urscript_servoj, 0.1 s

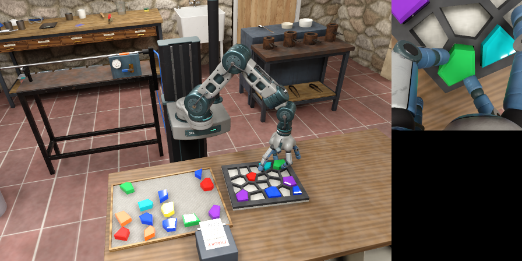R joints -8 -47 31 110 0 40 -134, 438 332 843, 0 0 -100, -99 -16 0, 36, tips 0 -26 156, 98 0 156, 0 28 156, -98 0 155. Torso joints 584. Base. Camera 1409 -202 1729, -82 14 -55, 20 98 -5
servoj([-0.1450, -0.8194, 0.5381, 1.9131, 0.0001, 0.6911, -2.3403])
rq_move(199)
set_thumb([0.000, -0.026, 0.156])
set_index([0.098, 0.000, 0.156])
set_middle([0.000, 0.028, 0.156])
set_ring([-0.098, 0.000, 0.155])
set_torso([0.584])
set_base([0.000, 0.000, 0.0000])

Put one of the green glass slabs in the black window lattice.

servoj([-0.1436, -0.8209, 0.5395, 1.9169, 0.0003, 0.6856, -2.3403])
rq_move(222)
set_thumb([0.000, -0.008, 0.147])
set_middle([0.000, -0.001, 0.141])
set_ring([-0.097, 0.000, 0.156])
set_base([0.000, 0.000, 0.0002])
